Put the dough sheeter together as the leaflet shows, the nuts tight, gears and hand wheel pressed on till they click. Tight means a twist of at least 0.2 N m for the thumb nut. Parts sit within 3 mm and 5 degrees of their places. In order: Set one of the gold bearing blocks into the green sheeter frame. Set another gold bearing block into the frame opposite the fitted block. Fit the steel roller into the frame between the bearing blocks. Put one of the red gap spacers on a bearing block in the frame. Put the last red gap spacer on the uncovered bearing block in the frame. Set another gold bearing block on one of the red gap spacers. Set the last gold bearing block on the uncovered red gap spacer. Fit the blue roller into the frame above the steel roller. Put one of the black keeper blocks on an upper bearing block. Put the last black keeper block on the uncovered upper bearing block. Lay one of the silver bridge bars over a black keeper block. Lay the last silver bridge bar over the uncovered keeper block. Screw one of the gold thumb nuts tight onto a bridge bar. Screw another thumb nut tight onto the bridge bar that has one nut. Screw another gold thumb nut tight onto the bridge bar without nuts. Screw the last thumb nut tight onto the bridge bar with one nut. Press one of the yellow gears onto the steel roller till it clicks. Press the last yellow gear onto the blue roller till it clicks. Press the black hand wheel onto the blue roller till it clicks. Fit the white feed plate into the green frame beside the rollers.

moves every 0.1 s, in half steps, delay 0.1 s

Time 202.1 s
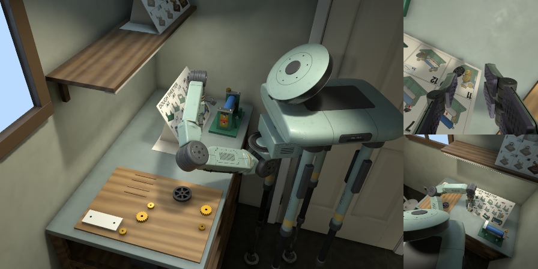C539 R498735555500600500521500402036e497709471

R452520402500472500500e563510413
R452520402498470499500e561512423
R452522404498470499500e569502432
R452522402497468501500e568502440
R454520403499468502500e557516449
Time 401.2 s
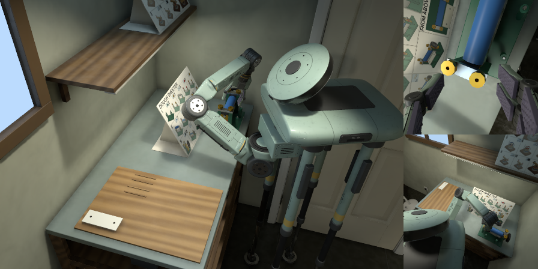C539 R541725599473596511596527504069e495698534

R463512391497478497500e476512393
R461512390497476497500e485510381
R461512390497474495500e494512372
R461510390497474495500e506514367
R462512393497474495500e518518365
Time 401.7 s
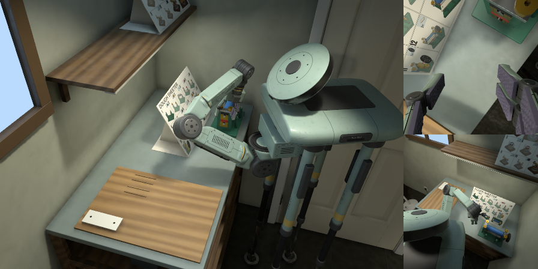C539 R531728570475597505594523525069e490702504

R459514394497472495500e532520359
R458516393497472495500e547524353
R458516393497472495500e563526354
R457516395497474495500e578528361
R455516394500472494500e594530369
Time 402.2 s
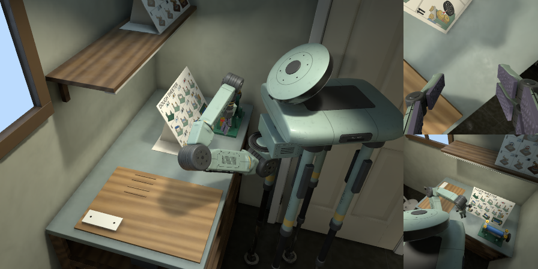C539 R521732542479598499586519546070e500708467

R454514396499472496500e602530382
R450516397499472496500e610528397
R451516401499474496500e607522418
R447514400501474496500e616512431
R445514400501474498500e623496446
